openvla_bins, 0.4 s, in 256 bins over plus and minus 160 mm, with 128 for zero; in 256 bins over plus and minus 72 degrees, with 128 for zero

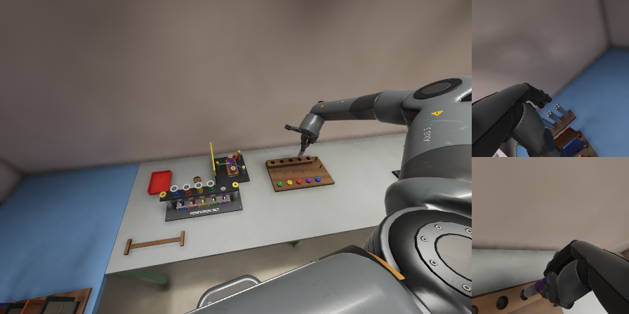R 352 -60 821, 8 67 74, 59 -63 51, 12, tips 17 32 123, 25 61 124, 6 61 125, -13 41 61. L -663 226 287, -1 67 74, 100 -5 5, 96, tips 17 13 122, 29 -106 123, 6 -107 125, -18 -107 121. Base. Head -17 48. Camera 721, 0 -67 -74

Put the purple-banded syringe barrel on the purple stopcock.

81 105 64 128 128 128 1 129 134 124 128 124 126 128 125 126 128 129 126 128 128 128 128 128 128 255 128 128 128 128 128 128 128 128 128 128 128 128 128 128 128 128 128
